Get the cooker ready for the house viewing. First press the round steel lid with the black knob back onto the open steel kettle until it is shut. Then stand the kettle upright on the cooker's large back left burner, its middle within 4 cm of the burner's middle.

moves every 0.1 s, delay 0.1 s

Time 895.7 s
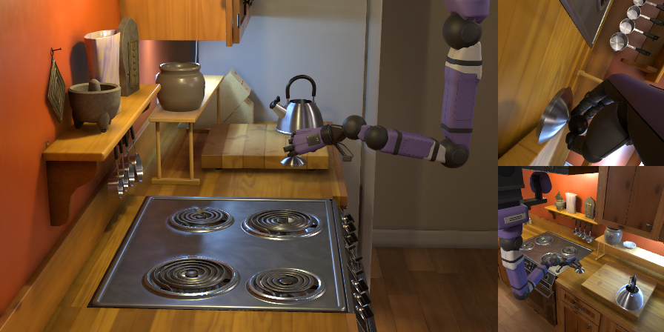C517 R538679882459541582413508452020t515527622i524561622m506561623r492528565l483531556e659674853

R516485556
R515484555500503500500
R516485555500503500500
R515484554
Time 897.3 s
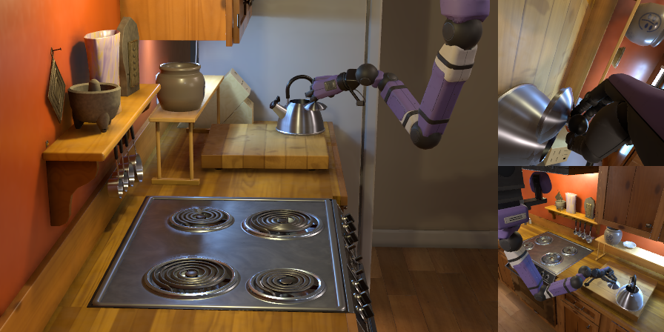C517 R560654968470540586407508464020t515527622i524561622m506561623r492528565l483531556e644667886

R496498513
hold
hold
hold
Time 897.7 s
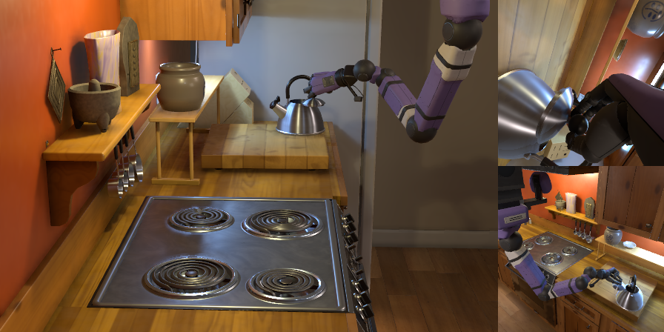C517 R559652975470541586407508464020t515527622i524561622m506561623r492528565l483531556e642664891

hold
R493499506500501500500
R486499512
R483498518
R486500519500501500500
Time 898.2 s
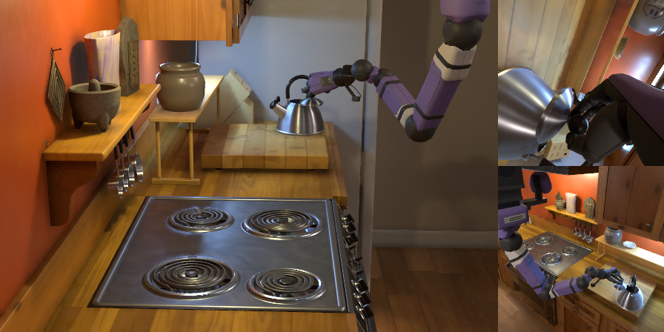C517 R557652977470541586407508464020t515527622i524561622m506561623r492528565l483531556e640663893

R489499521
R492500520
R494499522
R493500521
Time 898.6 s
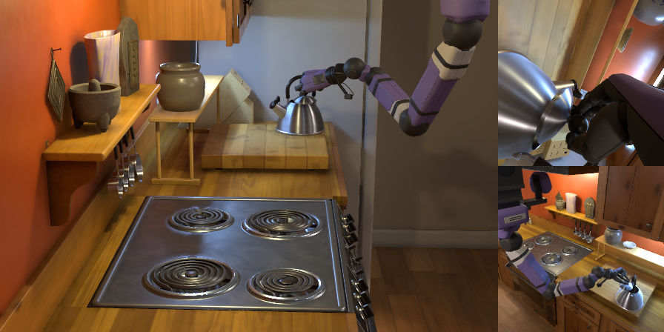C517 R552652985471541587407508465020t515527622i524561622m506561623r492528565l483531556e637660898

R493499520
R494499516
R497500510
R499500504
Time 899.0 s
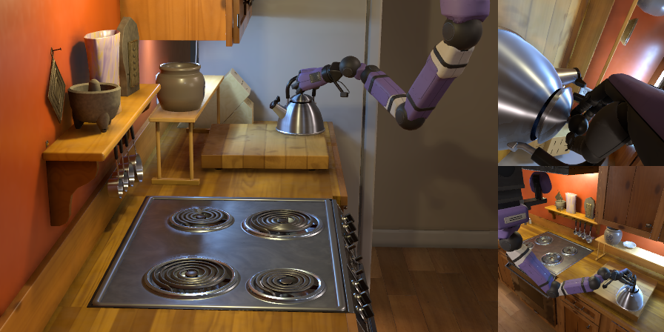C517 R549652993471541587407508465020t515527622i524561622m506561623r492528565l483531556e634656903

hold
R500499500
hold
R500501500
R500502500
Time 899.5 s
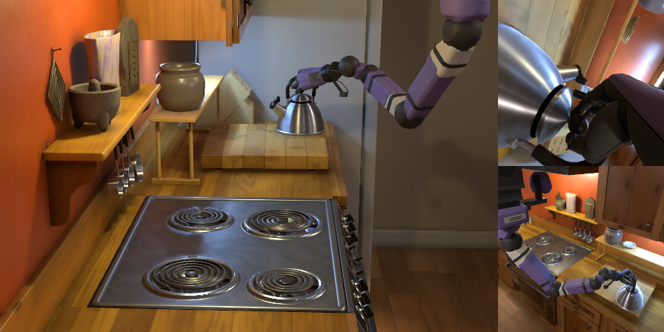C517 R549652994471541587407508465020t515527622i524561622m506561623r492528565l483531556e634655904

R500504500
R500505499
R500506499
R500506500
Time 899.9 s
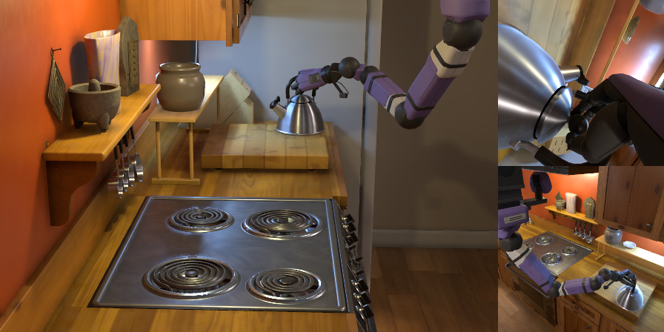C517 R549653994471541587407508465020t515527622i524561622m506561623r492528565l483531556e634656903

R500507500
R500507500
R500508500
R500509500500500500500t504524491r500501498
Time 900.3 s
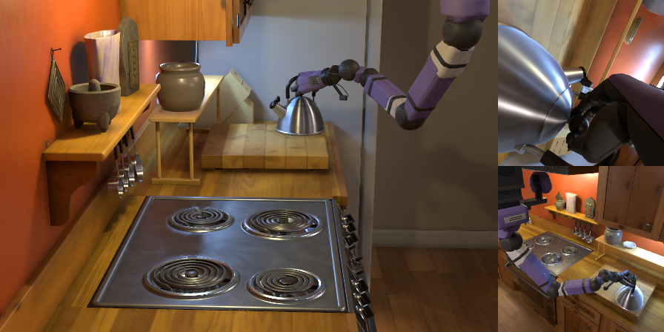C517 R549655994471540587407508465019t514527622i524561622m506561623r492528565l483531556e635656902

R500511499
R501513499
R501514499
R501501499500500500500t505525491i498491498l501500501
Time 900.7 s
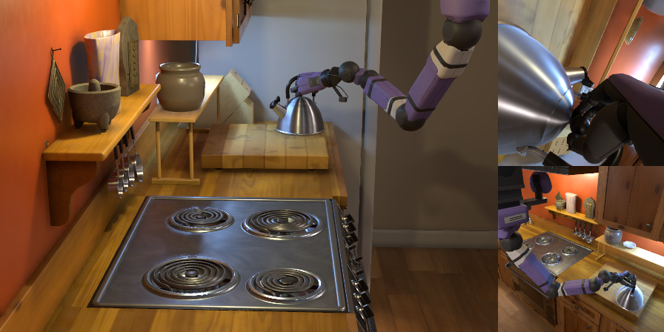C517 R549656994471539587407507465018t513526622i523559622m506560622r492529564l483531556e635657901

R501500499499500499500t504523492i499491498
hold
hold
hold
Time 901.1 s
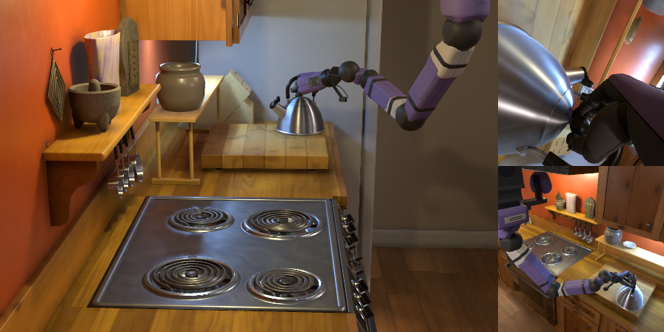C517 R549656994471539587407507465018t514527622i524559622m506560623r492529564l483531556e635657902

hold
Rt502522492
R501501499499500499500t501511497i499495499m500495498r500500499
Rt500499500i500501500m500501500r500500499l500500499
Rt500499500i500502500m500502500r499500500l499500500
Rt500498500i500503501m500503500r499500500l500500501
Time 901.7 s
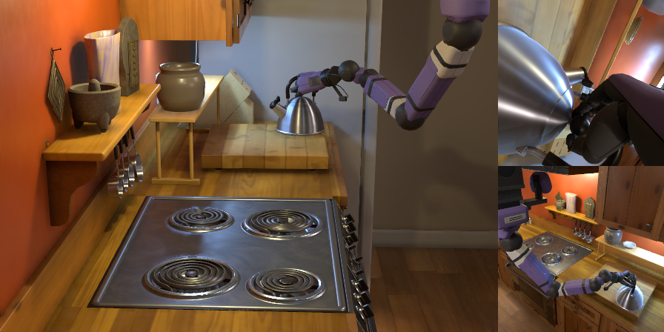C517 R549656994471540587407508465021t514525622i524560622m506561623r492529564l483531556e635656902

Rt500497500i500504501m500503500r500500501l501500501
Rt501492500i501516501m500511500r500500503l501500504
Rt501494500i500516500m500511500r500501507l501499506
Rt501499500i500514499r500501505l500500506
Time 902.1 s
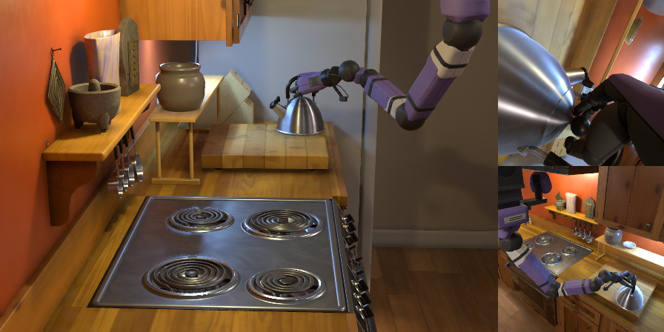C517 R549656994471541587407508465036t514519622i524571624m506570623r492529567l483531558e635656902

Ri500504499l499501509
Ri500498499r499501503
Rt500501500i500496500r499501503l500501506
R500500500r499501503
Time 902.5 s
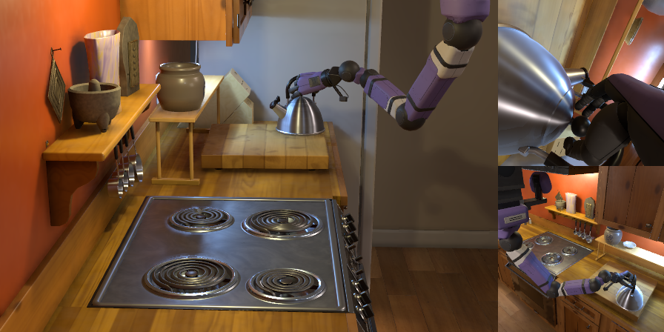C517 R549656994471541587407508465041t515520622i524577623m506574623r492531573l481531567e635656902

R502499494r500501503l501501502
R505498485l501501502
R507495477498502502500r500500502
R508491473496505504500
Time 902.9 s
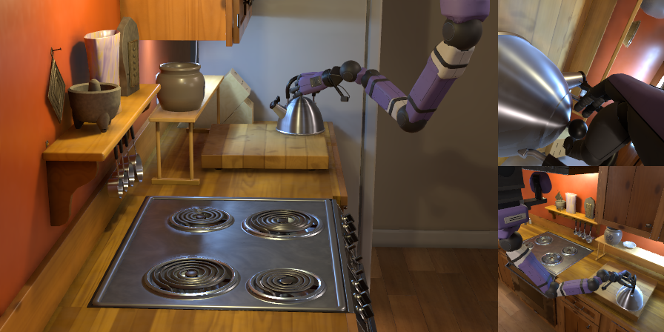C517 R550655990471541587407508465040t515520622i524575623m506574623r492532577l482532570e635658900

R508487474494508506500
R507487476492511508500
R505488481490513509500
R503490485489514510500
